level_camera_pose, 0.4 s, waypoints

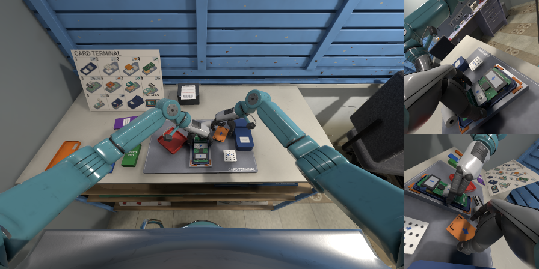R 90 549 413, -3 100 -7, -94 0 34, 41, tips 15 8 124, 15 85 125, 6 43 73. L -7 546 344, 2 100 0, -100 2 -1, 46, tips 15 -5 124, 15 -88 126, 6 -44 74. Base. Head 0 54. Camera 599, 0 81 58, 100 0 0
R522637353497600493406500534041t500500500i500500500m500500500 L498636336502600500400502499046t500500500i500500500m500500500 B500500500 E500500

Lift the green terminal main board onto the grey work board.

R531630335500598518401497516041t500501500
